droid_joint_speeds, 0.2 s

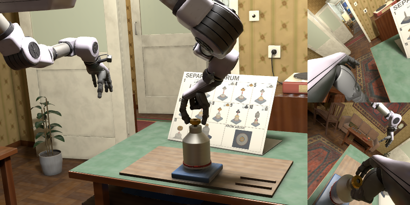R joints -24 50 110 78 -59 -63, 311 -385 195, 0 -2 -100, 40 92 -2, 41, tips 15 19 124, 23 74 125, 5 75 125, -11 40 66, -27 38 59. L joints 29 -14 63 163 56 -172, 635 25 223, 0 0 -100, -100 0 0, 96, tips 15 12 123, 26 -105 124, 5 -106 125, -16 -106 122, -40 -102 103. Torso joints 672. Base. Camera -1055 -567 575, 95 22 -22, 21 -98 -6

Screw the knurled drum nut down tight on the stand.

[0.89, -0.54, -0.53, -0.09, -1.96, -1.77, 0.58, 0.000, 0.000, 0.000, 0.000, 0.000, 0.000, 0.000, 0.000, 0.000, 0.000, 0.000, 0.000, 0.000, 0.000, 0.000, 0.00, 0.00, 0.00, 0.00, 0.00, 0.00, 0.00, 0.000, 0.000, 0.000, 0.000, 0.000, 0.000, 0.000, 0.000, 0.000, 0.000, 0.000, 0.000, 0.000, 0.000, 0.000, 0.001, 0.000, 0.000, 0.00]
